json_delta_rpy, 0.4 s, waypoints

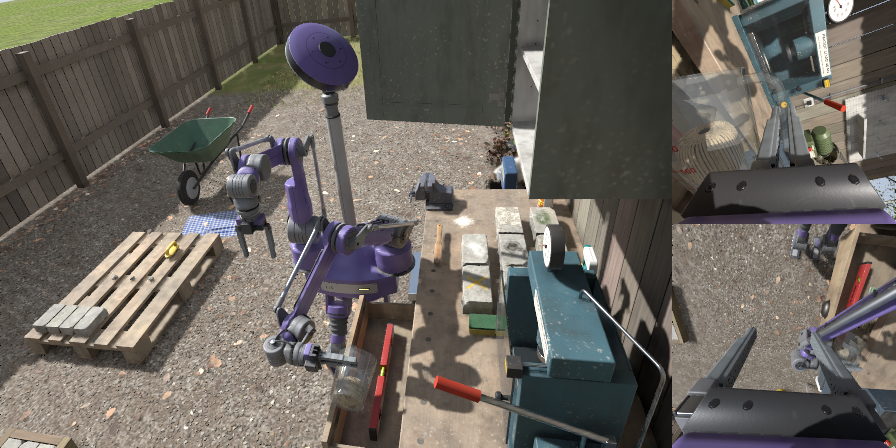R 380 -177 493, 0 0 -100, 0 100 0, 80. L 592 141 280, 7 100 0, 23 -2 97, 9. Camera 1463 419 1304, -81 -25 -52, -22 97 -13

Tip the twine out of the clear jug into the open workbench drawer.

{"right": {"position": {"x": -0.3, "y": 0.1, "z": 0.1}}, "left": {"position": {"x": 0.7, "y": -4.0, "z": -1.6}, "rotation": {"roll": -1.2, "pitch": -18.6, "yaw": 0.1}, "grip": 0.00}}
